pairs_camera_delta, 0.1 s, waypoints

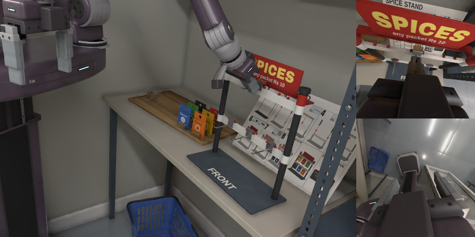R -246 -88 578, -9 91 41, -47 32 -82, 94. L 221 -92 944, 54 52 66, 52 41 -75, 3. Base. Camera 601, 10 -91 -41

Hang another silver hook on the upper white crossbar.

R: position x=+0 y=+0 z=+0 rotation rx=-0.2 ry=-0.3 rz=+0.4 | L: position x=-1 y=+9 z=+4 grip=-3 | base forward=+0 left=+0 turn_left=+0.0
